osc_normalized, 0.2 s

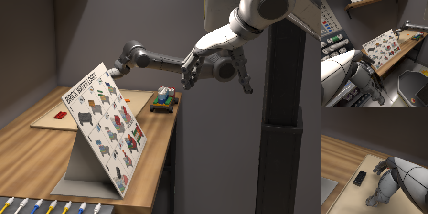R 538 -82 76, -2 34 -94, 100 3 -1, 83, tips 10 1 134, 25 101 135, 7 100 135, -11 43 71. L 30 500 345, -7 -33 -94, -98 19 0, 104, tips 9 10 133, 25 -112 135, 6 -113 135, -11 -113 131. Base. Camera -87 1430 578, 24 -92 -30, -97 -26 2

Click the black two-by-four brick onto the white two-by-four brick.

[0.117, 0.241, -0.067, 0.018, 0.008, 0.004, -0.60, 0.000, 0.000, 0.000, 0.000, 0.000, 0.000, 0.000, 0.000, 0.000, 0.000, 0.000, 0.000, 0.000, 0.000, 0.000, 0.000, 0.000, 0.000, -1.00, 0.000, 0.000, 0.000, 0.000, 0.000, 0.000, 0.000, 0.000, 0.000, 0.000, 0.000, 0.000, 0.000, 0.000, 0.000]
